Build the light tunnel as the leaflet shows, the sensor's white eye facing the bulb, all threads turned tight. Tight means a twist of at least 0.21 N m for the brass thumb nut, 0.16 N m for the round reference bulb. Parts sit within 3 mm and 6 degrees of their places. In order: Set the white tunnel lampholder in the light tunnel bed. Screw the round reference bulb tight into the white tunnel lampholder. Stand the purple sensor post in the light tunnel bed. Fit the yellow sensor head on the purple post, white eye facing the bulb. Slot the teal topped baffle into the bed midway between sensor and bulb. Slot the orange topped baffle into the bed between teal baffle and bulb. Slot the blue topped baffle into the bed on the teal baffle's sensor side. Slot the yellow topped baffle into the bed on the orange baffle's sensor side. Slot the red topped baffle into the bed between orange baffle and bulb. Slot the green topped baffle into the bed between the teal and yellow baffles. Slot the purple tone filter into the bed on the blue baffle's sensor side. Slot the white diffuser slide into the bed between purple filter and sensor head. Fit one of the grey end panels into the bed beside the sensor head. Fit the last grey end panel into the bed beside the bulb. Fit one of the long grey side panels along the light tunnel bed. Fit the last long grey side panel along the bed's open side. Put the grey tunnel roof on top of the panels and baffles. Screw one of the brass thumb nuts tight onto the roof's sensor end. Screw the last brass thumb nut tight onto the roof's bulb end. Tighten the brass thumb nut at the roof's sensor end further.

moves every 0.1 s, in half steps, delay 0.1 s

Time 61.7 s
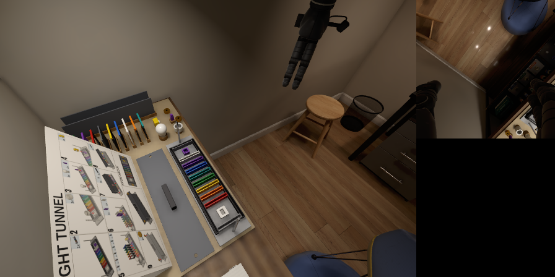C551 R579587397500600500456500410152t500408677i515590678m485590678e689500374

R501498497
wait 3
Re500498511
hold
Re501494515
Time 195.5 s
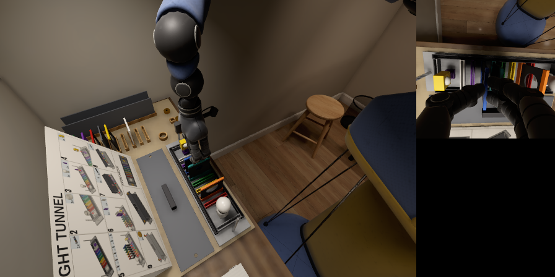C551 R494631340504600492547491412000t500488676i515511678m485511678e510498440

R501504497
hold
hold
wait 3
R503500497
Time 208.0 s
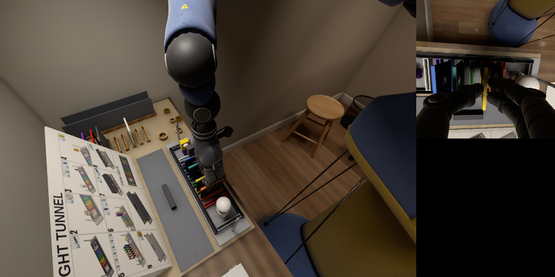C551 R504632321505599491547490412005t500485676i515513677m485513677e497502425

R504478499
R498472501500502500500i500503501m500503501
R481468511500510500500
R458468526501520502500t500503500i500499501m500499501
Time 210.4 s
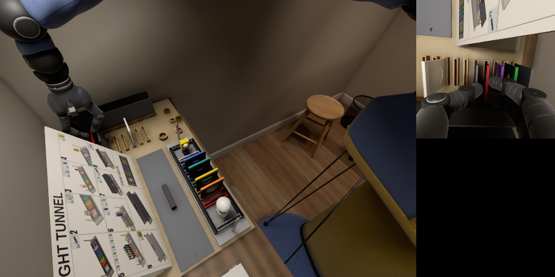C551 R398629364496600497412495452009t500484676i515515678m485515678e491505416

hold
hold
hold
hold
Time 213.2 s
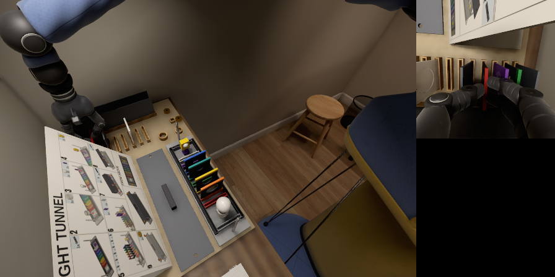C551 R397635363495600498412495452000t500488676i515510678m485511677e489509414

R502442499
R502408499e504454501
R506386498e507444502
R512372493500496500500e510442505
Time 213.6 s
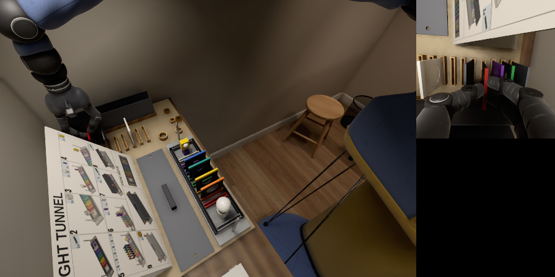C551 R397625363495600498412494452000t500488676i515510678m485511677e491503416

R528376488502490499500e516442509
R555394476502478499500e521448518
R584418461499468498500e531458531
R604450452499460498500e529474534
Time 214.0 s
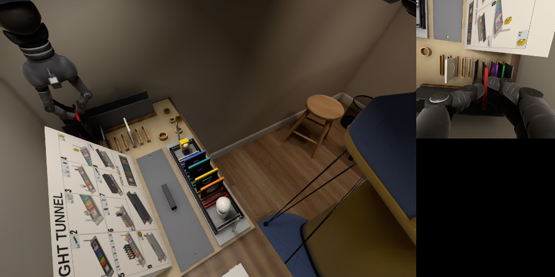C551 R403600360494600498417494445000t500488676i515510678m485511677e496489421

R615476447499454498500e526486531
R618492444499452498500e523494528
R618498444499452498500e520500525
R619500442499452498500e516502520
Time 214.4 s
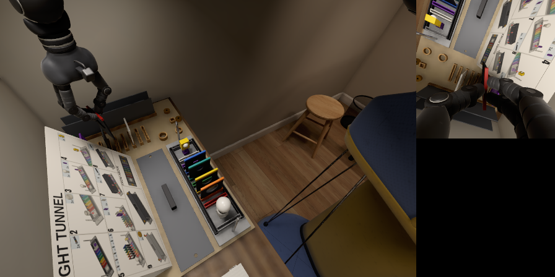C551 R426593350495600496438493422000t500488676i515510678m485511677e503484429

R620500444499452498500e515500518
R620498444499452498500e511498513
R620498444499452498500e507498508
R619500442499452496500e501500504
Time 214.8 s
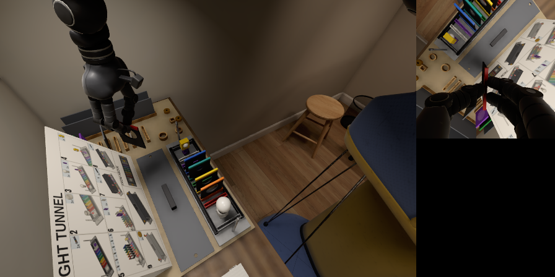C551 R450593338496600494469493405000t500488676i515510678m485511677e506483432

R619500442499452496500e497500499
R619500442499452496500e493498492
R620500444499452498500e490492484
R619502442499452498500e483492476
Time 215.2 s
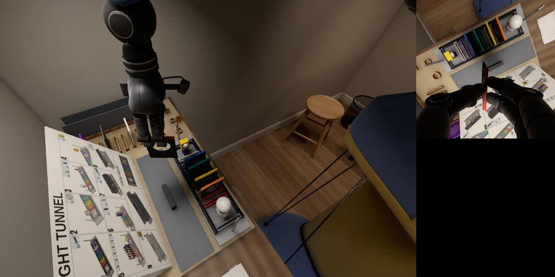C551 R475593326499600493503493400000t500488676i515510678m485511677e506481431

R617508442499454496500e477500472
R607526448499458496500e471512466
R592544456499464496500e466526466
R567564467499474496500e466544470
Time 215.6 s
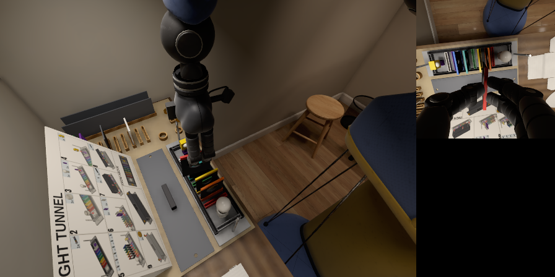C551 R499595315501600492535492407000t500488676i515510678m485511677e500480423

R541576479497484499500e472560482
R519584489497492499500e479566490
R509586497e485566499
R505572496
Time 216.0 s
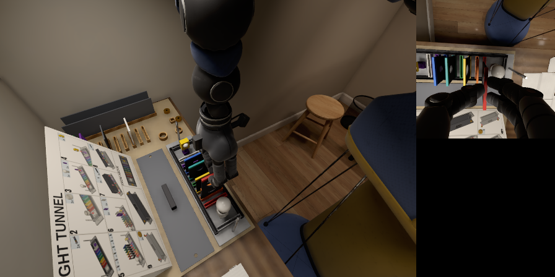C551 R508612310504600492547491412000t500488676i515510678m485511677e493490416

R503554497
R503528497
R504508499
hold
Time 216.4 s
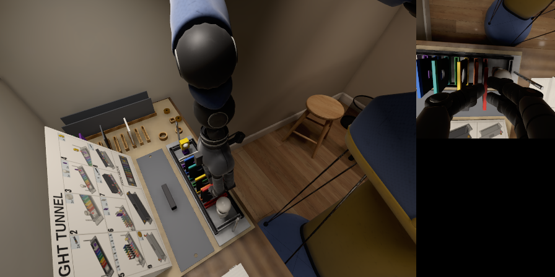C551 R509624310504600492547491412000t500488676i515510678m485511677e490500414

hold
hold
R505500496
R507502495500502500500
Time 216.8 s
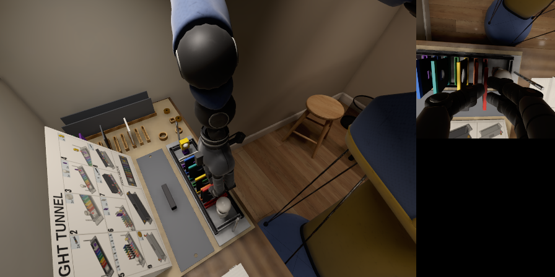C551 R509624310504600492548491412000t500488676i515510678m485511677e490500414

R509504495
R511504494
R509506495
R507506495
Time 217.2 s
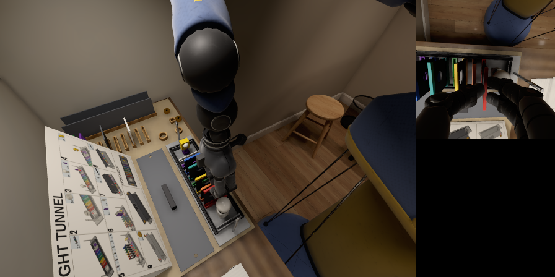C551 R510625309504600492547491412000t500488676i515510678m485511677e490501413

R505506496
R503508497
R501508497
R502508499
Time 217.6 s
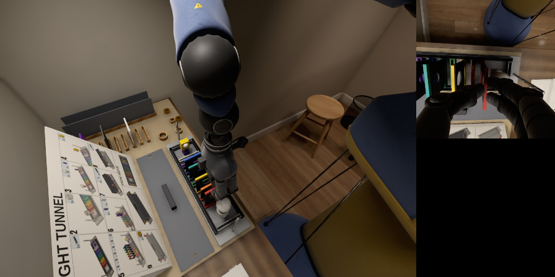C551 R510627309504600492547491412000t500488676i515510678m485511677e489502413

R504506499
R504508499
R501508497
R501508497
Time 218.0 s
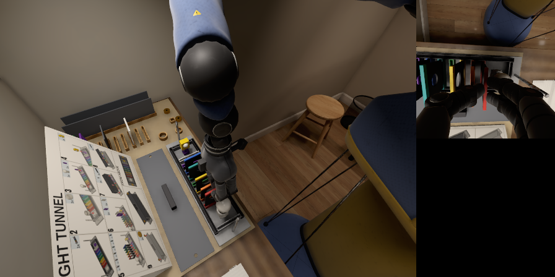C551 R510630309504600492547491412000t500488676i515510678m485511677e489504413

R501508497
R504506499e503504503
R504502499e503502503
Re504500505
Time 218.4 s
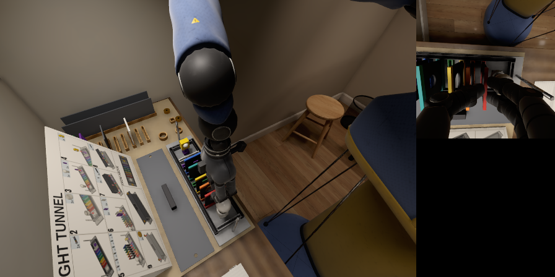C551 R510632309504600492547491412000t500488676i515510678m485511677e488505412

R501498497
hold
Rt500513494i500489495m500490495
Rt500504499i500496499m500496499
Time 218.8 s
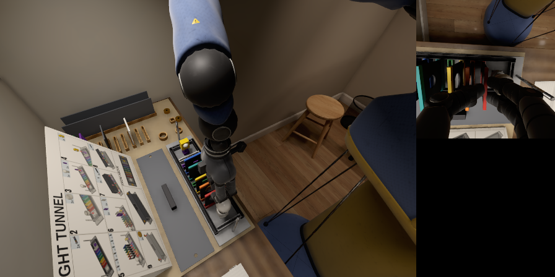C551 R510632309504600492547491412000t500488676i515510678m485511677e488505412

Rt500499500i500501500m500501500
Rt500498500i500502500m500502500
Ri500502500m500502500
hold
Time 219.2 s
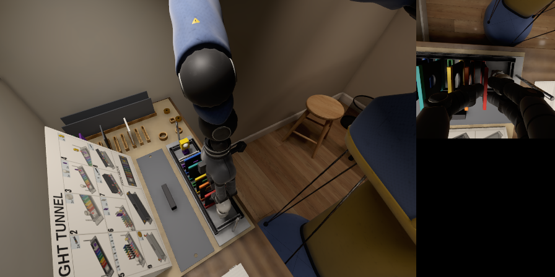C551 R510632309504600492547491412004t500486676i515512678m485513678e488505412

Rt500499500
hold
Rt500498500
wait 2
R502494499t500493501i500505500m500504500
R502488499t500492501m500505500
